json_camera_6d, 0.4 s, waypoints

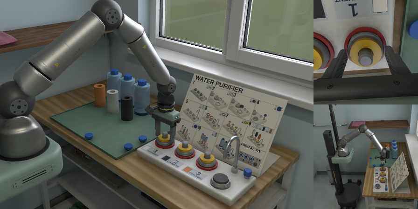R 33 129 1389, -2 91 42, -73 -30 61, 66. Base. Camera 765, 2 -91 -42
{"arm": {"position": [0.033, 0.129, 1.389], "rotation": [-0.681, 0.296, -0.670, -0.732, -0.298, 0.612], "gripper": 0.066}, "base": [0.000, 0.000, 0.000]}

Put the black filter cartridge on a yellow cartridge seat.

{"arm": {"position": [0.025, 0.095, 1.388], "rotation": [-0.681, 0.296, -0.670, -0.732, -0.298, 0.612], "gripper": 0.066}, "base": [0.000, 0.000, 0.000]}
